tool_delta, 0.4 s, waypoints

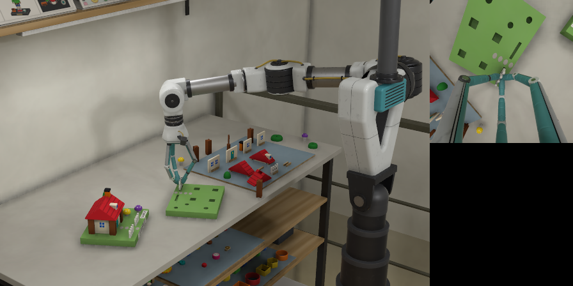R -116 951 2046, 7 100 1, -99 6 14, 2, tips 0 -10 199, 5 4 199, -5 4 199. Base. Camera 1001, 0 37 93, 100 0 0

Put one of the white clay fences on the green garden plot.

R500500510500500500498t500507497i493494497m507494497 B500500500
